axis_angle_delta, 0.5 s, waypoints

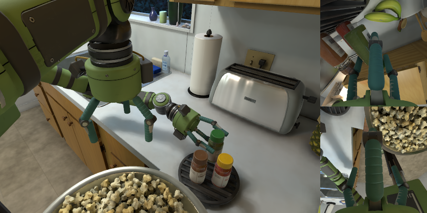R 454 -30 256, 0 0 -100, 0 -100 0, 102. L 696 73 105, 68 -72 -14, 73 68 3, 59. Camera 521 -304 503, 2 82 -57, 100 -2 -1

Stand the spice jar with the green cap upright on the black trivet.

right position: 0.0 0.0 0.0; gripper: 10.2
left position: -0.1 0.0 -1.8; rotation: 0.97 -0.20 0.11 0.1; gripper: 4.8
